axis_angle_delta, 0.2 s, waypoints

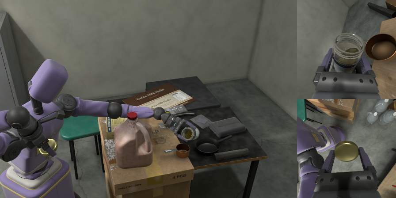R 342 -159 933, 3 40 -91, 93 -35 -12, 61. L 622 435 688, 94 1 -33, -28 -51 -81, 63. Camera 1018 -683 1622, -41 74 -53, 87 49 1

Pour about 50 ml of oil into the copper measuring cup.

right position: 0.0 0.0 0.0; gripper: 5.2
left position: -0.1 0.0 0.0; rotation: 0.82 -0.54 -0.19 0.2; gripper: 5.3
